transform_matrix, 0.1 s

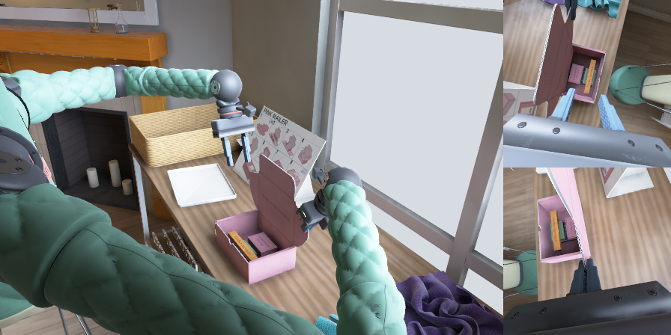R 730 -118 173, 1 54 -84, 100 -1 0, 2. L 646 103 296, 0 -33 -94, -100 2 -1, 44. Base. Camera 157 -824 796, 44 78 -45, 87 -50 0
right matrix: 0.010 1.000 0.006 0.730 0.843 -0.011 0.538 -0.118 0.538 0.000 -0.843 0.173; gripper: 0.002
left matrix: -0.023 -1.000 -0.001 0.646 -0.944 0.022 -0.329 0.103 0.329 -0.006 -0.944 0.296; gripper: 0.044
base: 0.000 0.000 0.000

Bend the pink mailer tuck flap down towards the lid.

right matrix: 0.009 1.000 0.005 0.729 0.842 -0.011 0.540 -0.117 0.540 -0.001 -0.842 0.173; gripper: 0.000
left matrix: -0.019 -1.000 -0.011 0.695 -0.878 0.022 -0.479 0.118 0.479 0.001 -0.878 0.319
base: 0.000 0.000 -0.001
